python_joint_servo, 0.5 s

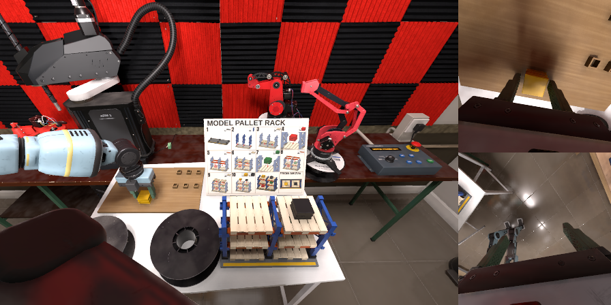R joints 111 87 -66 127 -77 107 -138, 338 -409 313, 0 -1 -100, 0 -100 1, 110. L joints 115 78 -121 96 86 -60 46, 410 516 35, 0 1 -100, 45 -89 -1, 56. Torso joints 431. Base. Head 27 40. Camera 177 39 600, 68 35 -64, 45 -89 0
right.servo_j([1.938, 1.516, -1.148, 2.222, -1.346, 1.869, -2.404])
right.gripper.move(0.110)
left.servo_j([1.999, 1.364, -2.114, 1.678, 1.503, -1.043, 0.802])
left.gripper.move(0.056)
torso.move(0.431)
base.move(0.000, 0.000, 0.000)
head.move(0.470, 0.699)

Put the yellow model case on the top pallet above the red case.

left.servo_j([1.985, 1.356, -2.116, 1.670, 1.503, -1.027, 0.804])
left.gripper.move(0.032)
base.move(0.000, 0.000, 0.001)
